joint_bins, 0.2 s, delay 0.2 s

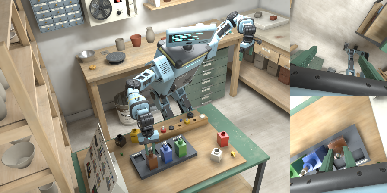R joints -26 111 45 56 104 -78 11, 506 -696 155, 15 -9 -98, -49 -87 0, 26. L joints 20 117 30 120 123 -92 40, 367 365 277, 0 0 -100, 0 -100 0, 110. Torso joints 389. Base. Camera 1330 -1248 1238, -67 46 -58, 62 78 -10

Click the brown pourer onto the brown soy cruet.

128 129 128 127 128 127 128 1 128 128 128 128 128 128 128 255 128 128 128 128
